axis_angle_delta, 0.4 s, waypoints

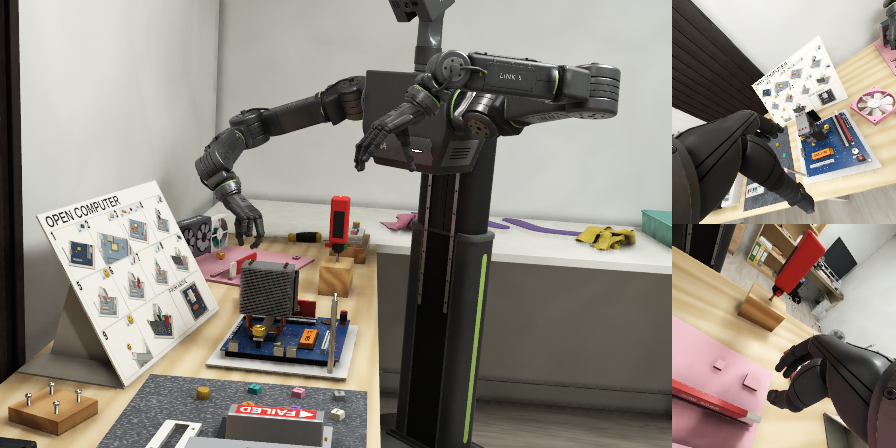R 438 -177 101, 0 2 -100, -30 96 1, 24, tips 13 21 105, 20 57 106, 5 58 106, -8 33 55, -18 33 50. L 493 294 351, 0 0 -100, -87 50 0, 81, tips 13 10 103, 18 -89 104, 3 -90 105, -11 -90 102, -24 -88 86. Base. Camera 1488 1208 513, -68 -71 -20, -73 68 6

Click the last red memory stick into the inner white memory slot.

right position: -2.6 -5.6 -1.6; rotation: -0.08 0.01 1.00 9.7; gripper: 2.4; thumb: 0.1 0.1 0.0; index: 0.0 0.0 0.0; middle: 0.0 0.0 0.0; ring: 0.0 0.0 0.0; little: 0.0 0.0 0.0
left position: 0.0 0.0 0.0; rotation: 1.00 -0.04 0.04 0.1
base: 0.0 0.0 0.0
